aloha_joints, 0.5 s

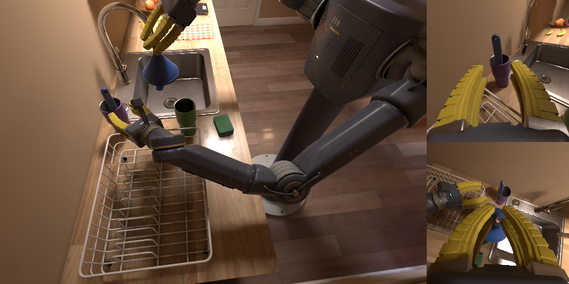R joints 114 32 -95 109 -145 101 45, 680 -129 1285, 72 -5 -69, 0 -100 8, 14. L joints 57 10 -39 69 -107 50 -57, 816 -75 1115, 44 -88 -18, -89 -45 -2, 51. Camera 702 432 1596, -20 -52 -83, -94 35 1
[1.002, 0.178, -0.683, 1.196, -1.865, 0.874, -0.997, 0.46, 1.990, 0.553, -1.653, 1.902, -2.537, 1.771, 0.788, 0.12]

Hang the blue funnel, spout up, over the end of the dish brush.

[0.929, 0.394, -0.623, 1.476, -1.854, 0.964, -0.903, 0.45, 1.923, 0.483, -1.640, 1.604, -2.498, 1.639, 0.643, 0.07]
